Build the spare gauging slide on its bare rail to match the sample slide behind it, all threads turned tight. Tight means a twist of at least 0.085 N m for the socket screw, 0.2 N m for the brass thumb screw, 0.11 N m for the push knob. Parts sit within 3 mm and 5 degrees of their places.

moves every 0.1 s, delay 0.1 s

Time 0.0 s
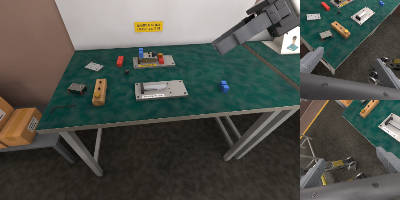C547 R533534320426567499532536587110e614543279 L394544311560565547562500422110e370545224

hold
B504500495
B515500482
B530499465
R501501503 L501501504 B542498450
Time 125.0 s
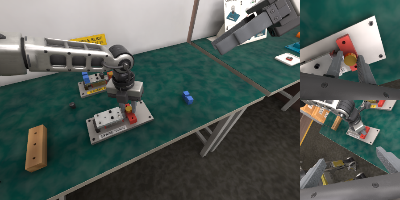C547 R533534320426567499532536587110e614543279 L480605336500600500600500491031e423526299

L500500500500444500500
L500500500500445500500
L500500500500445500500
L500500499500444500500
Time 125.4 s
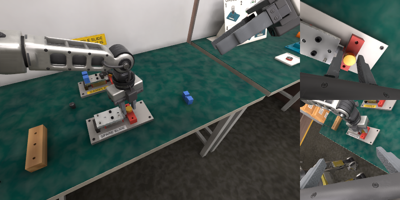C547 R533534320426567499532536587110e614543279 L480605336500600500564500577031e423525299

L500499500500444500500
L500499500500457500469
L500500500500480500500
hold
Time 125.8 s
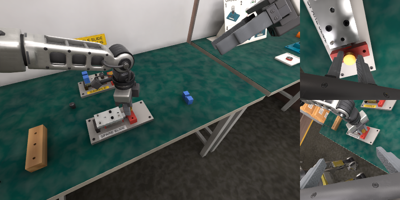C547 R533534320426567499532536587110e614543279 L480605336500600500502500600023e423525299

hold
L500501501500513500500
L500501501500536500500
L500501501500551500500
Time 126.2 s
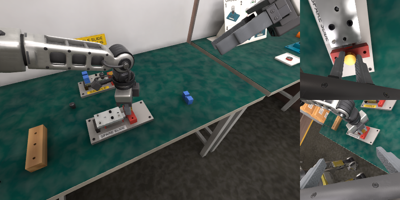C547 R533534320426567499532536587110e614543279 L480605336500600500506500600023e423525299

L500501500500555500500e500500500
L500501500500556500500
L500501500500556500500
L500501500500555500500
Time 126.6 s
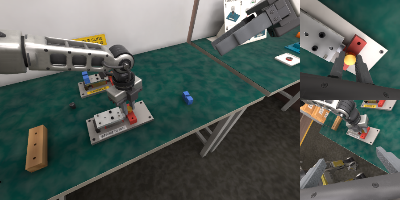C547 R533535320426567499532536587110e614543279 L480605336500600500577500564023e423526299

L500501500500555500500
L500501500500556500500
L500501500500556500500
L500501500500556500500
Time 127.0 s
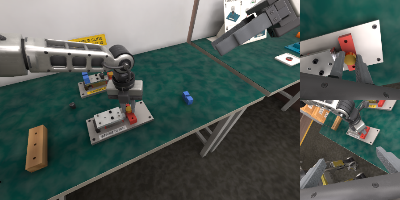C547 R533535320426567499532536587110e614543279 L480605336500600500597500474023e422528299

L500501500500556500500
L500501500500555500500
L500501500500555500500e501498500
L500501500500556500500
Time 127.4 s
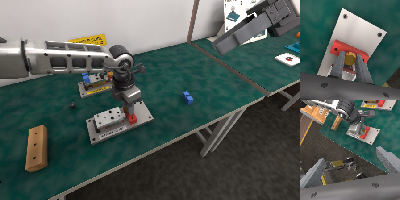C547 R533535320426567499532536587110e614543279 L480605336500600500553500415023e422529299

L500501500500556500500
L500501501500556500500
L500501501500556501500
L500501501500555501500
